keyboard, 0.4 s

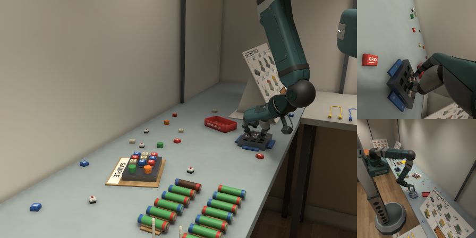R 252 387 1031, 15 84 52, -89 -11 43, 11, tips 15 29 125, 15 65 125, 7 44 73. Base. Camera 426, 0 31 95, 100 -1 0

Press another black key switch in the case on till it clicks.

> a6 r14 w8 k9 e12 j10 z2 index 1 -4 0 middle 0 0 1
